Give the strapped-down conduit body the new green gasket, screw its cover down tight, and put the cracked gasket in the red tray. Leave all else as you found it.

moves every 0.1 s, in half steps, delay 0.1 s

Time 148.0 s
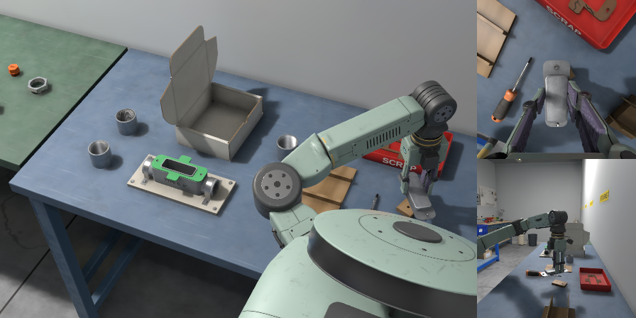C547 R587786494500600501597500522037e507743456

R479446421498452501500
R479450421498452501500
R479450421497452499500
R480452425497454499500e475472459
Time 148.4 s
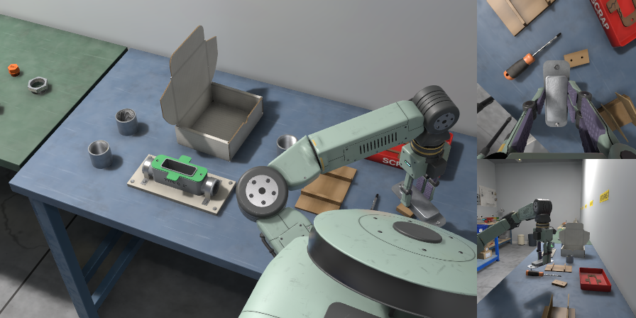C547 R583776479500600501585500552037e502735448

R481456431498458501500e479496477
R487468446498468501500e486500485
R491478464498478501500e492502493
R494488483498488501500e498504501
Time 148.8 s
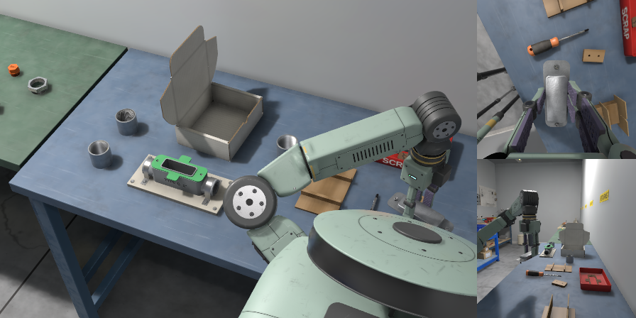C547 R580767466500600501568499574037e497731440

hold
R500500500
hold
hold
Re502516513
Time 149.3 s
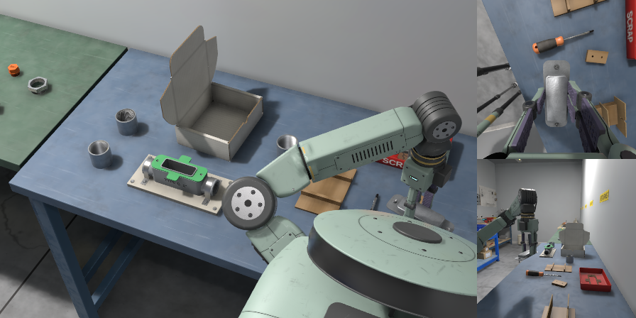C547 R579766464499600500565500576037e496732440

Re504528522
hold
hold
hold
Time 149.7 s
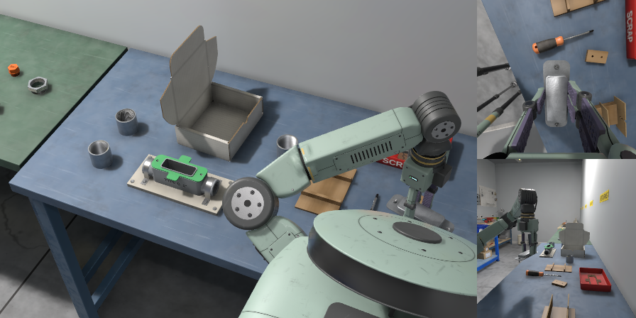C547 R579766464500600500565500576037e497735443

hold
B500501500
B500504500
B500506500
B500508500
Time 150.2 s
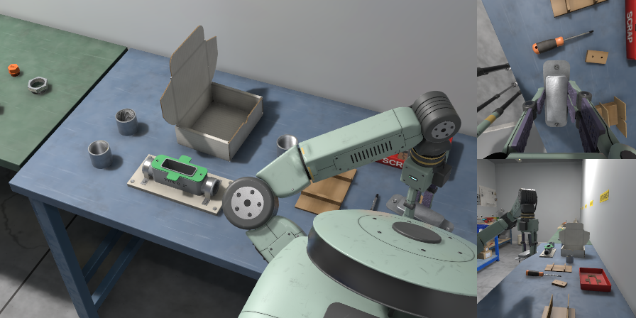C547 R579766465499600501565500576037e496735444

B499509500
B499509500
B500509500
B500508500
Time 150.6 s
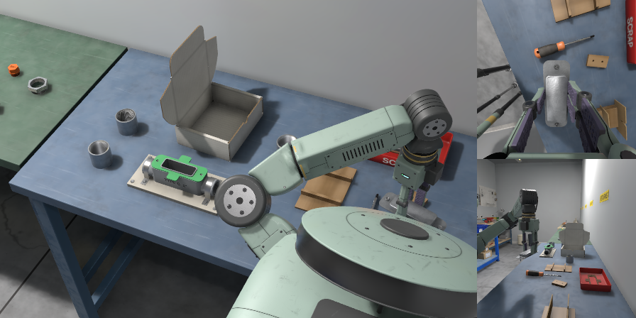C547 R575766466499600500565500576037e493735445

B500507500
B500505500
hold
hold
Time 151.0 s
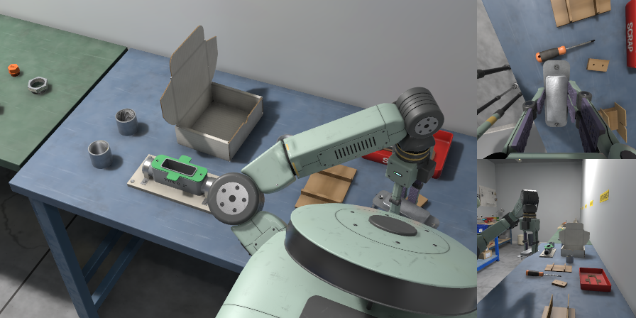C547 R572766467499600500565500576037e490735446

B500500500
B500501500
hold
B500502501
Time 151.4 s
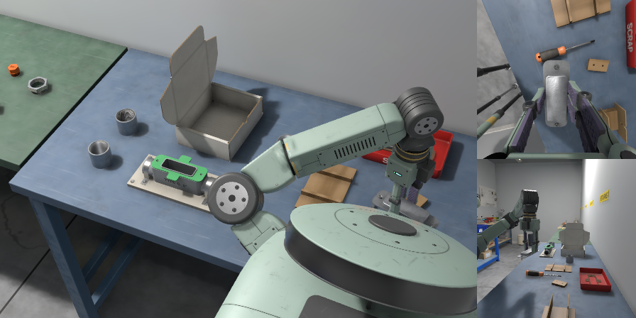C547 R572766468499600500565500576037e489735447

hold
B499502500
B499503500
B500503500
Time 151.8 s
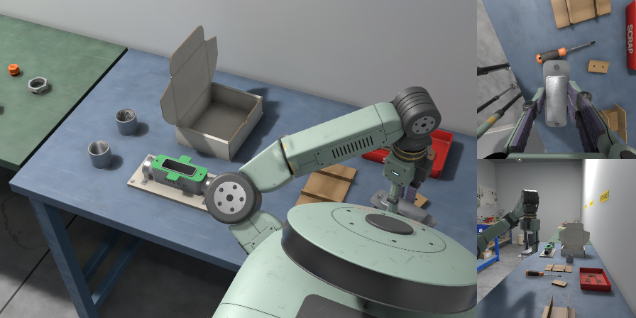C547 R571766468499600500565500576037e489735447

B500503500
B500503500
B500504500
B500504500
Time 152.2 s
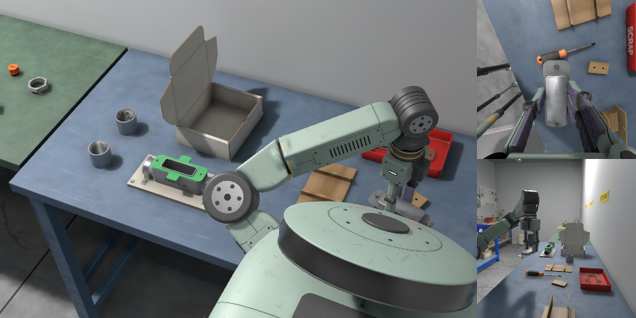C547 R570766468499600500565500576037e487735447

R500500500 B500504500
B500504500
B500505500
B500505500
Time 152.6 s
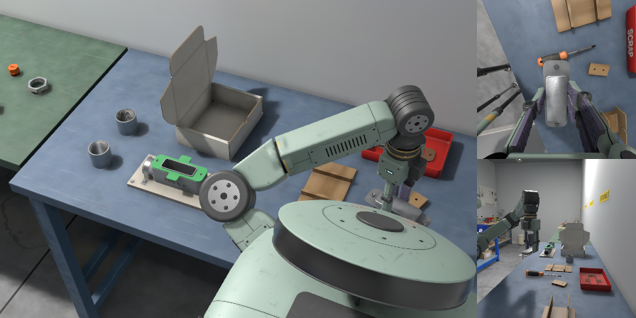C547 R568766469499600500565500576037e485735448

B500505500
B500505500
B499505500
B499505500
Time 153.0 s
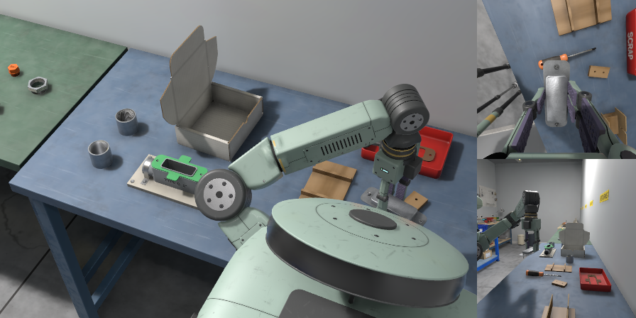C547 R566766470499600500565500576037e483735449

B500505500
B500505500
B500506500
B500506500
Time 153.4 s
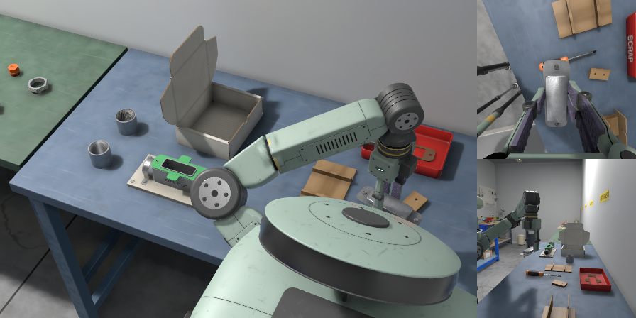C547 R564766471499600500565500576037e482735450

B500505500
B500505500
B500505500
B500505500
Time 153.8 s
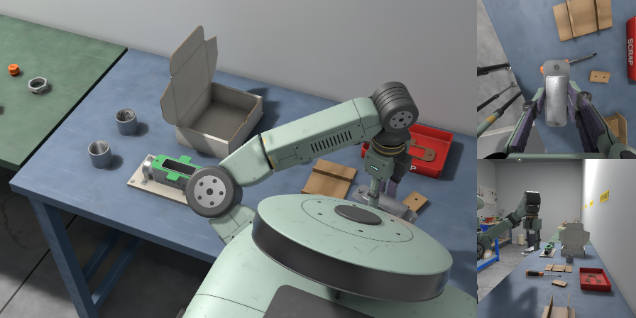C547 R562766472499600500565500576037e479735451

B499505500
B499505500
B500505500
B500505500
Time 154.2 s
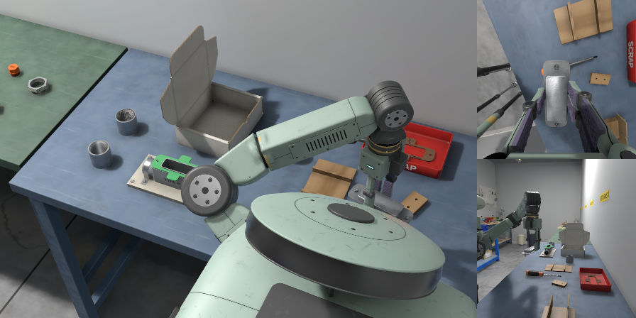C547 R560766473499600500565500576037e477735451

B500504500
B500504500
B500504500
B500503500
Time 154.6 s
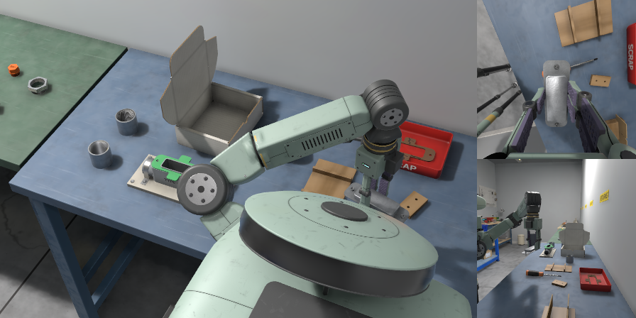C547 R558766473499600500565500576037e476735452

B500503501
B500503501
hold
B500502499
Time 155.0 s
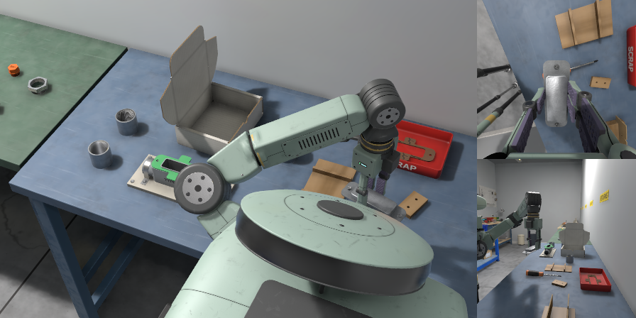C547 R557766474499600500565500576037e474735453

hold
B500502500
hold
hold
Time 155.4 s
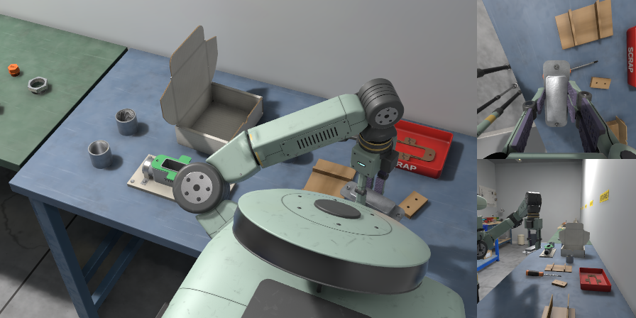C547 R556766474499600500565500576037e474735453

hold
B500501500
B499503500
B499505500
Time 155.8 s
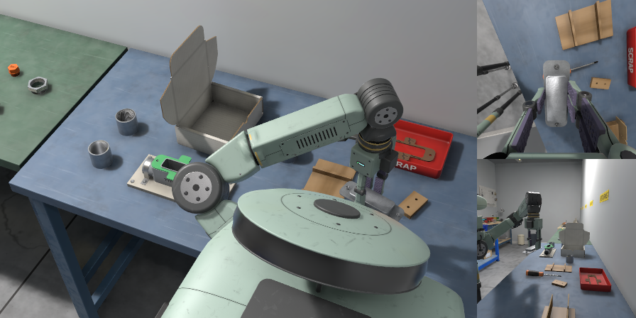C547 R556766475499600500565500576037e473735453

B500506500
B500508500
B500509500
B500509500
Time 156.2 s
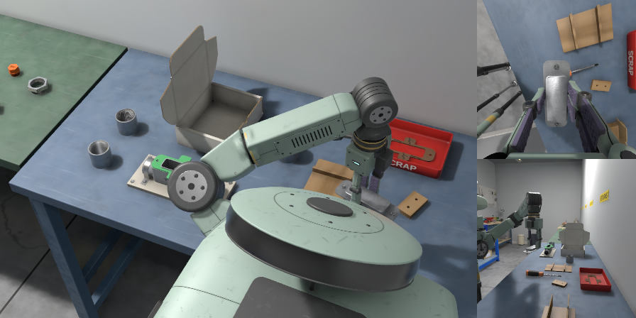C547 R553766476499600501565500576037e471735454

B500509500
B499507500
B499505500
B500503500
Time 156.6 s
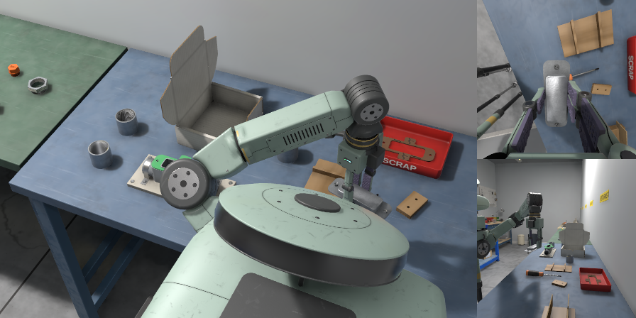C547 R550766477500600500565500576037e467735456

hold
hold
B500501500
hold
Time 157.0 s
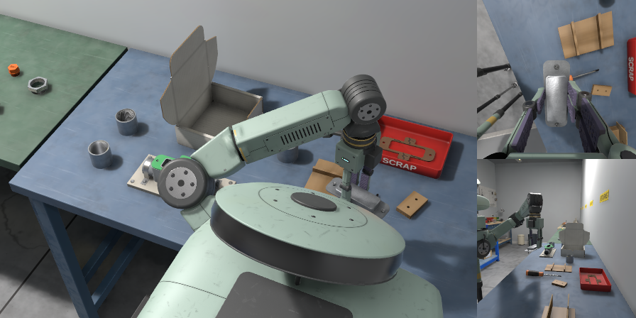C547 R549766478499600500565500576037e467735456

B500501501
B500502501
hold
B500502499
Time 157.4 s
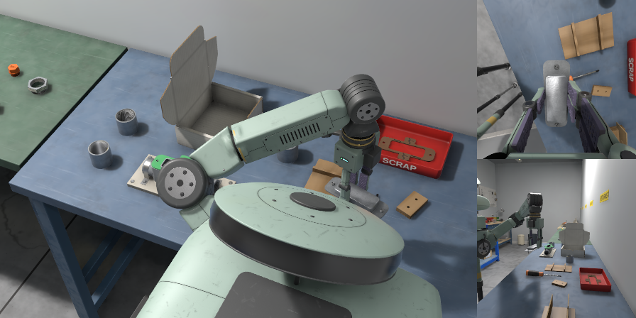C547 R548766478499600500565500576037e466735456

B500503500
B500504500
B500504500
B499503500
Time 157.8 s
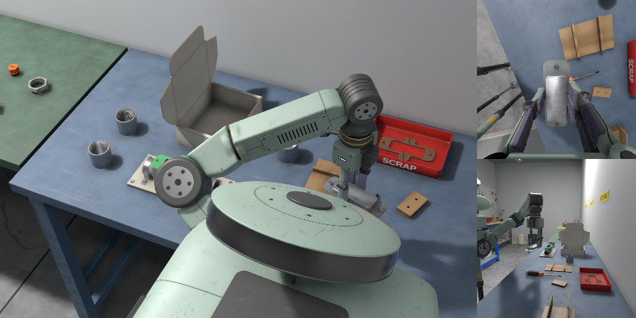C547 R547766478499600500565500576037e465735457

B499503500
B500504500
B500505500
B500505500
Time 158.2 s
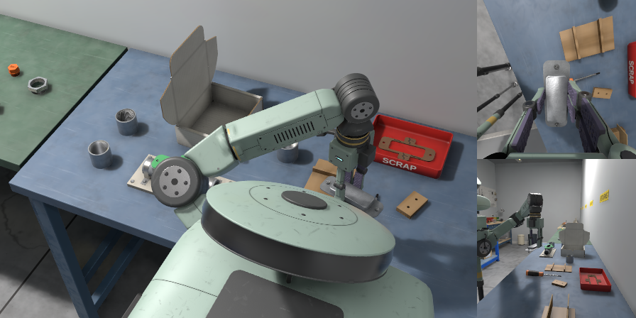C547 R546766479499600501565500576037e463735458

B500504500
B500504500
B500505500
B500506500
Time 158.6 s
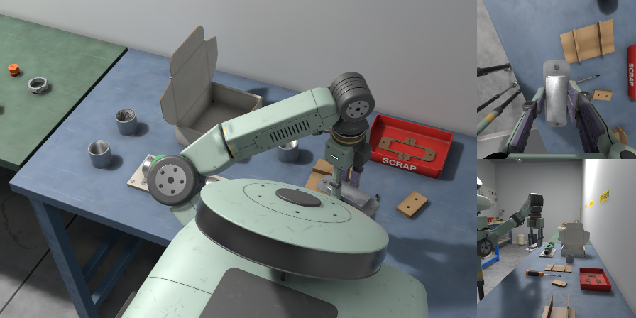C547 R544766480499600500565500576037e462735458

B500506500
B499505500
B499505500
B500505500
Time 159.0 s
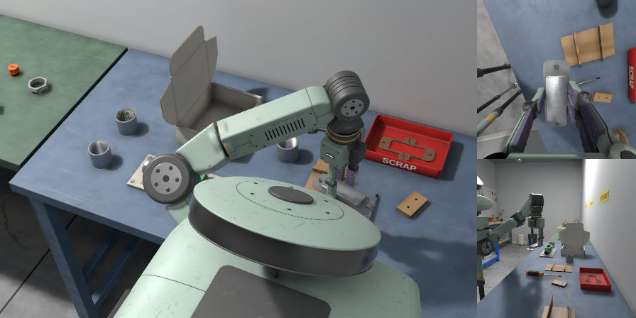C547 R542766481499600500565500576037e459735459

B500505500
B500505500
B500506500
B500506501
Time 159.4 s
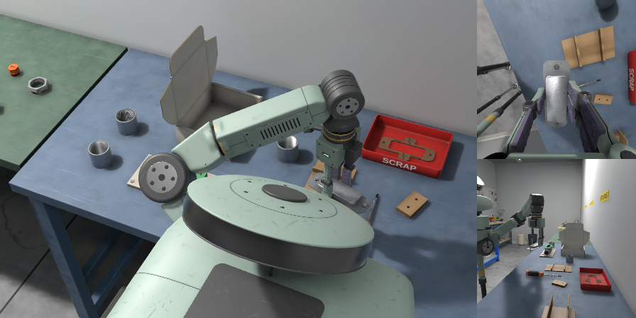C547 R539766482499600500565500576037e457735461

B500505501
B500505500
B500505499
B499504500
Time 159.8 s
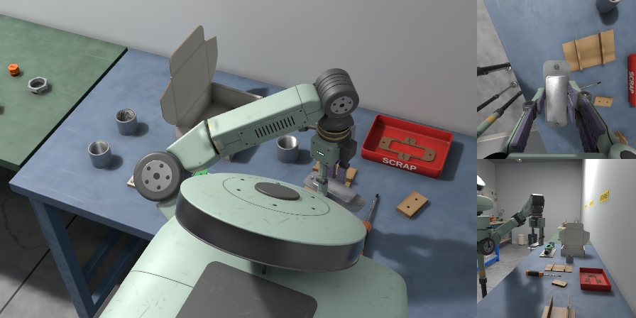C547 R537766483499600500565500576037e455735461

B499504500
B500504500
B500504500
B500504500
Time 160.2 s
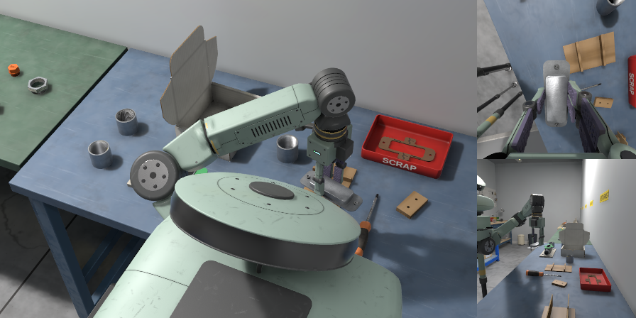C547 R535766483499600501565500576037e453735462

B500504500
B500503500
B500503500
B500503500
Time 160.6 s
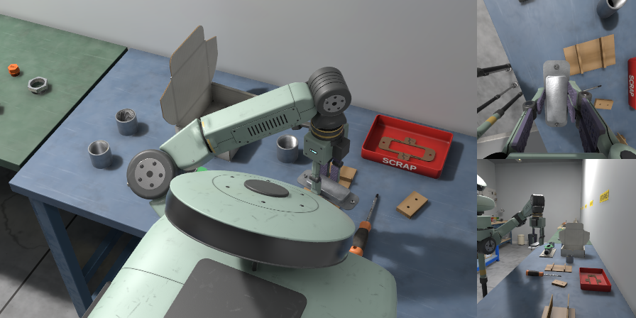C547 R534766484499600500565500576037e452735463

hold
B500502500
hold
B500501500
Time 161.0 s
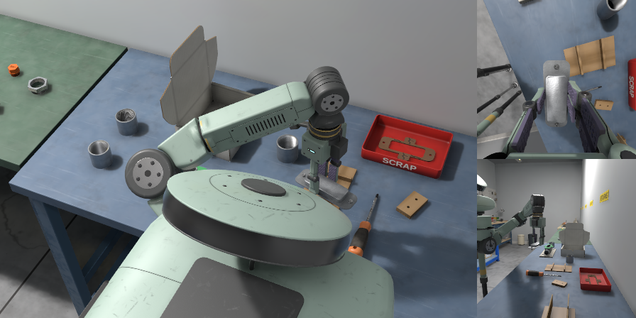C547 R533766484499600500565500576037e451735463

hold
B500501500
hold
B500502500
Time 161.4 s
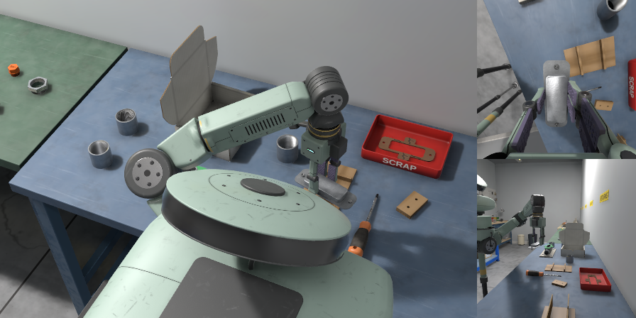C547 R533766485499600500565500576037e450735463

B500504500
B499506500
B499508501
B500509501
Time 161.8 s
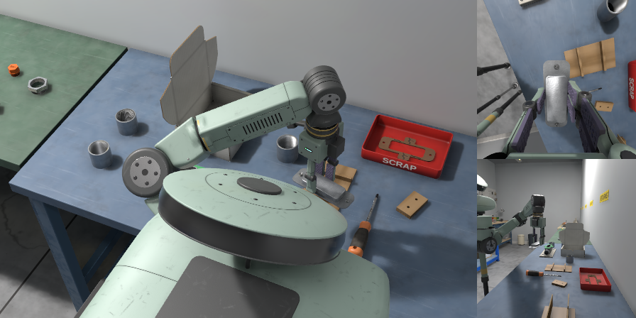C547 R531766485499600500565500576037e449735464

B500509500
B500509500
B500508500
B500506500
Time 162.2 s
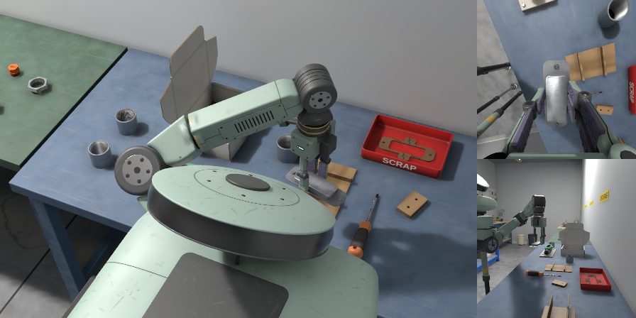C547 R528766487499600500565500576037e445735465

B499503500
hold
hold
B500501500
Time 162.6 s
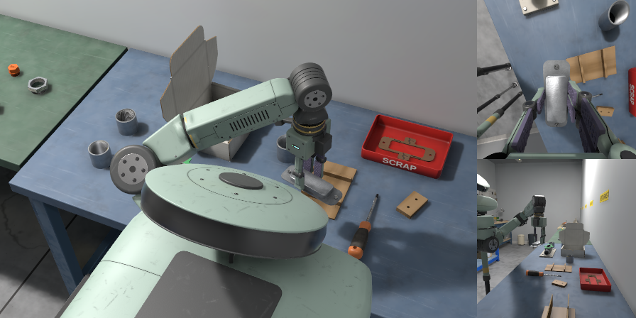C547 R526766487500600500565500576037e443735466

hold
B500502500
hold
B500502500
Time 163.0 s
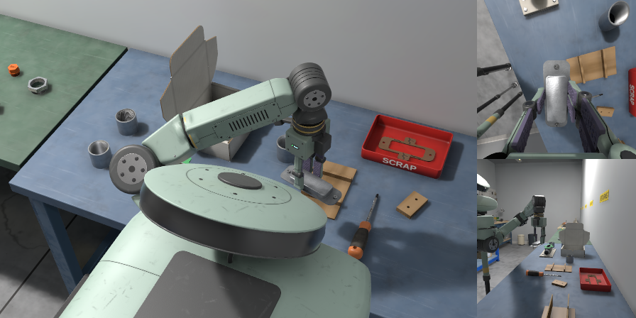C547 R525766488499600500565500576037e443735466

B500502500
B500503500
B500503500
B500503500
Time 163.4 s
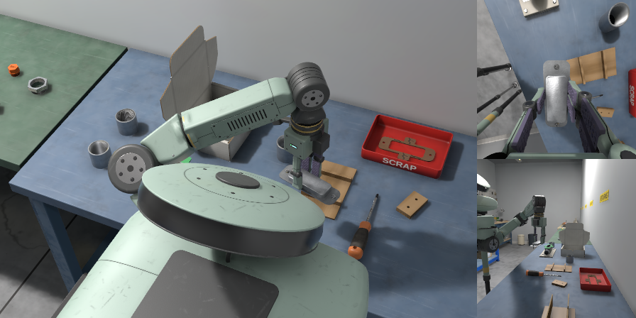C547 R524766488499600500565500576037e442735467

B500503500
B500504500
B500504500
B500504500
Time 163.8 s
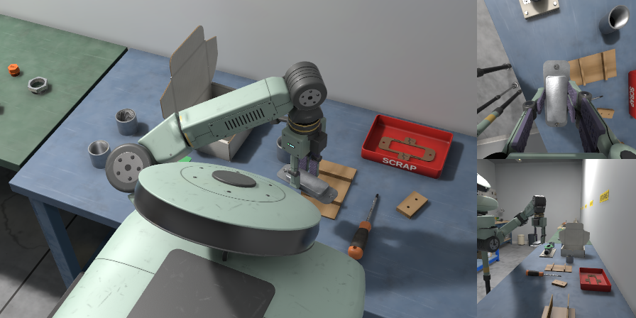C547 R523766489499600500565500576037e441735467

B500505500
B500505500
B500505500
B500505500
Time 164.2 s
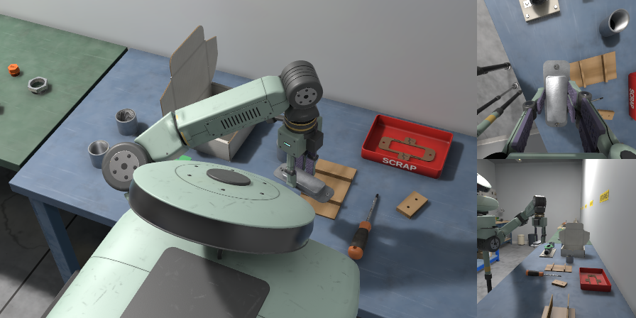C547 R521766490499600500565500576037e439735468

B499505500
B499505500
B500505500
B500505500
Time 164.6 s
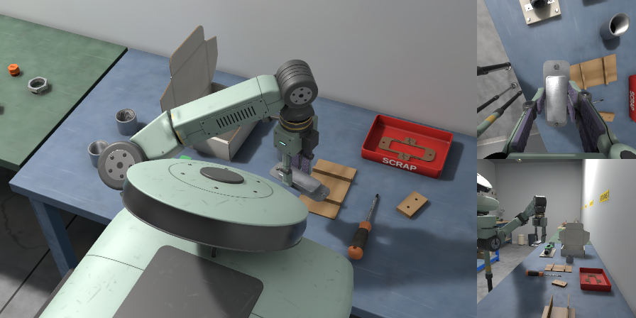C547 R519766490499600500565500576037e437735469

B500505500
B500506500
B500506500
B500505500
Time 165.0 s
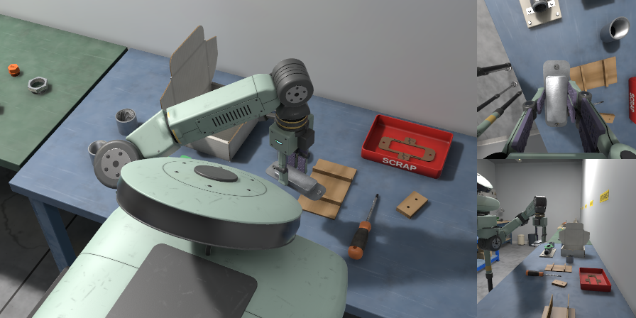C547 R517766491499600500565500576037e434735470

B500505500
B499505500
B499505500
B500505501
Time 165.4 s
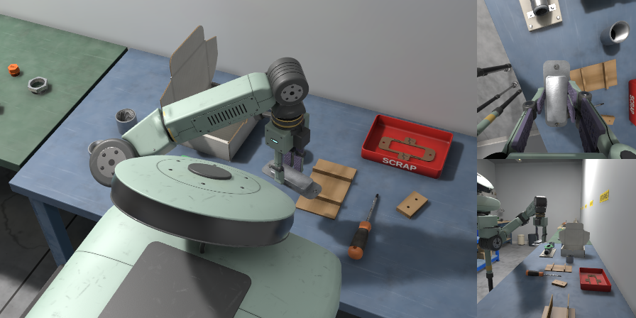C547 R515766492499600500565500576037e433735471

B500505501
B500505500
B500504500
B500504500
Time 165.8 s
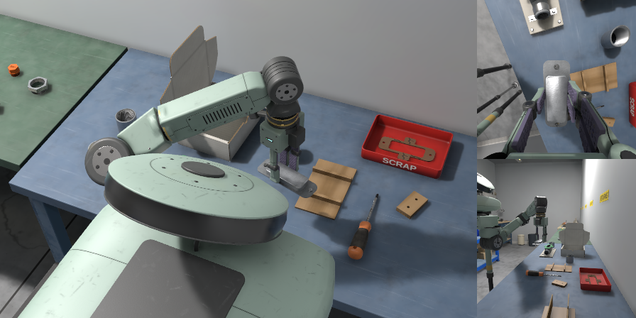C547 R513766493499600500565500576037e430735472

B500504500
B500503500
B500503500
B500503500
